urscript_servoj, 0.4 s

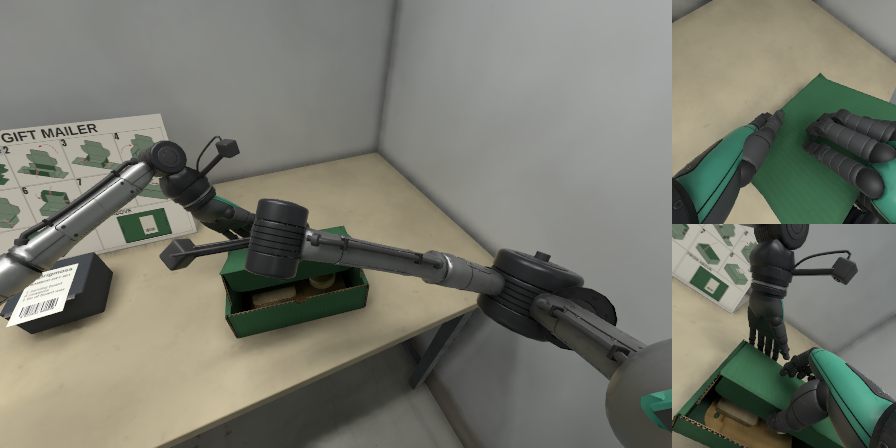R joints 58 21 -67 121 16 -102 69, 435 31 145, 16 1 -99, 98 6 16, 62, tips 13 10 127, 21 83 128, 4 90 126, -13 95 122, -27 92 108. L joints 62 34 -55 84 87 -91 37, 464 79 113, -70 -30 -65, -71 34 61, 30, tips 56 -104 74, 26 -144 95, 4 -154 102, -18 -145 98, -41 -123 85. Torso joints 293. Base. Head -10 38. Camera 116 -15 504, 72 -14 -68, -17 -99 1
servoj([1.0149, 0.3614, -1.1766, 2.1145, 0.2814, -1.7786, 1.2122]) # right
rq_move(91) # right
set_thumb([0.013, 0.010, 0.127]) # right
set_index([0.021, 0.083, 0.128]) # right
set_middle([0.004, 0.090, 0.126]) # right
set_ring([-0.013, 0.095, 0.122]) # right
set_little([-0.027, 0.092, 0.108]) # right
servoj([1.0899, 0.6008, -0.9517, 1.4663, 1.5202, -1.5833, 0.6515]) # left
rq_move(175) # left
set_thumb([0.056, -0.104, 0.074]) # left
set_index([0.026, -0.144, 0.095]) # left
set_middle([0.004, -0.154, 0.102]) # left
set_ring([-0.018, -0.145, 0.098]) # left
set_little([-0.041, -0.123, 0.085]) # left
set_torso([0.293])
set_base([0.000, 0.000, 0.0000])
set_head([-0.1734, 0.6693])

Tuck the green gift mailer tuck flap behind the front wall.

servoj([0.9993, 0.3581, -1.1792, 2.0850, 0.3243, -1.7800, 1.2172]) # right
rq_move(253) # right
set_thumb([0.017, 0.046, 0.117]) # right
set_index([0.021, 0.060, 0.122]) # right
set_middle([0.004, 0.068, 0.122]) # right
set_ring([-0.012, 0.083, 0.122]) # right
set_little([-0.028, 0.085, 0.109]) # right
servoj([1.0875, 0.5972, -0.9530, 1.4630, 1.5278, -1.5876, 0.6443]) # left
rq_move(184) # left
set_index([0.028, -0.137, 0.103]) # left
set_middle([0.004, -0.154, 0.101]) # left
set_ring([-0.018, -0.145, 0.097]) # left
set_little([-0.041, -0.123, 0.086]) # left
set_base([0.000, 0.000, 0.0001])
set_head([-0.1745, 0.6686])
